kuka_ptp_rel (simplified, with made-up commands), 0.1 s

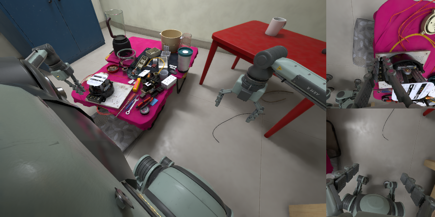R joints 70 13 -77 83 -110 96 -113, 555 29 178, 0 0 -100, 0 -100 0, 116. L joints -15 63 37 43 69 -89 64, 251 780 74, 11 -18 -98, 85 52 0, 12. Torso joints 20. Camera 127 48 604, 48 39 -78, 63 -78 0

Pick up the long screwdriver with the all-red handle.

L: PTP_REL {A1 -0.47, A2 0.40, A3 0.69, A4 -0.09, A5 0.11, A6 -0.48, A7 -0.17}
